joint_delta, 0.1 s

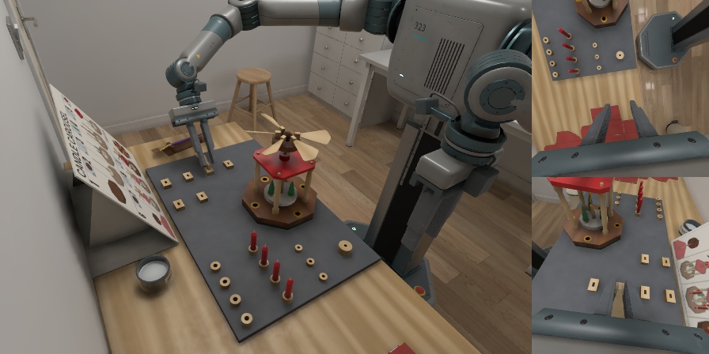R joints 84 48 -106 81 -52 55 -77, 661 -240 54, -1 60 -80, 100 2 0, 22. L joints 94 60 -84 118 -85 97 -32, 520 330 224, 1 0 -100, -100 -1 -1, 45. Torso joints 754. Base. Camera 952 495 622, -44 -65 -62, -85 52 6

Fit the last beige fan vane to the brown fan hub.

R500499500499500501500478 B500500500
